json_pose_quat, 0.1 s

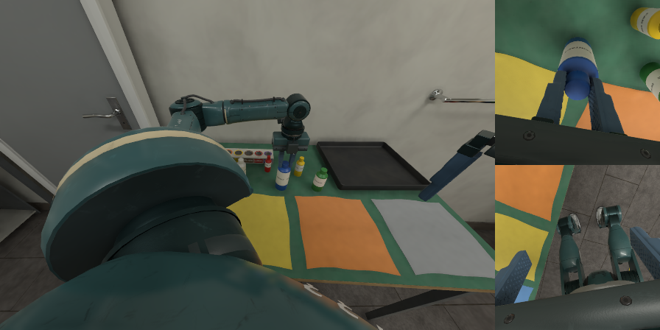R 352 15 349, 0 0 -100, 0 -100 0, 110. L 417 400 126, -1 0 -100, 87 -50 0, 25. Base. Head 60 41. Camera 71 73 519, 37 65 -66, 87 -50 0
{"right": {"position": [0.352, 0.015, 0.349], "rotation": [0.000, -1.000, 0.000, 0.000], "gripper": 0.110}, "left": {"position": [0.417, 0.400, 0.126], "rotation": [0.000, -0.865, -0.502, 0.004], "gripper": 0.025}, "base": [0.000, 0.000, 0.000], "head": [1.052, 0.720]}

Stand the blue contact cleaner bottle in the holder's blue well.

{"left": {"position": [0.417, 0.400, 0.132], "gripper": 0.000}, "head": [1.050, 0.720]}
